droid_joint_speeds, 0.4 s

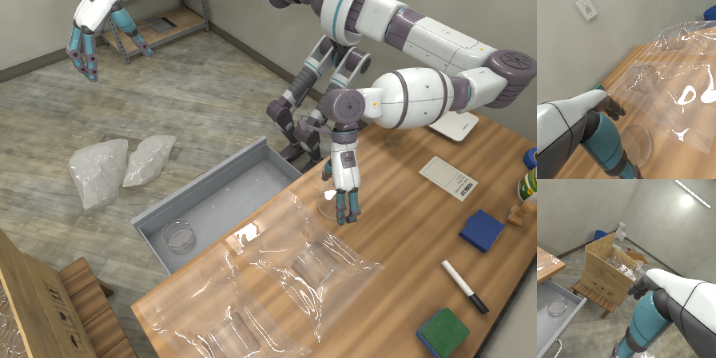R joints 142 18 -78 82 -111 92 -119, 853 66 1142, 0 0 -100, 100 0 0, 119, tips 21 -14 152, 30 130 154, 6 130 155. L joints -37 88 72 124 53 -93 93, 584 575 859, -1 0 -100, -47 -88 0, 119, tips 21 14 152, 30 -130 153, 6 -130 155. Torso joints 281. Camera 1011 771 1544, -39 -43 -81, -75 67 1

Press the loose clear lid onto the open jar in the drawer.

[0.00, 0.00, 0.00, 0.00, 0.00, 0.00, 0.00, 0.00, 0.000, 0.000, 0.000, 0.000, 0.000, 0.000, 0.000, 0.000, 0.000, -0.06, 0.00, -0.12, -0.01, -0.10, 0.12, 0.08, 0.09, 0.000, -0.024, 0.004, 0.000, 0.011, 0.005, 0.000, 0.012, 0.000, 0.000]
